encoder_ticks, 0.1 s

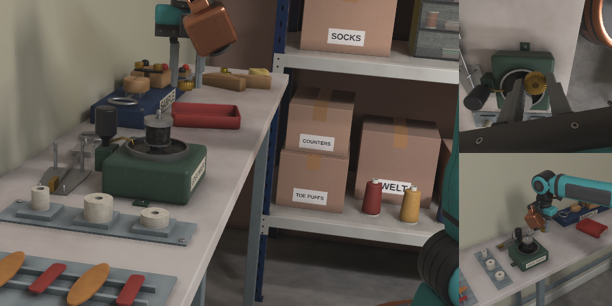R joints -45 -1 95 0 86 -83, 475 419 169, 0 0 -100, -78 -62 0, 29. Camera -197 1373 414, 49 -82 -30, -84 -53 7
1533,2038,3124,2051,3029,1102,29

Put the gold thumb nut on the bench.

1559,2014,3181,2046,2994,1205,0
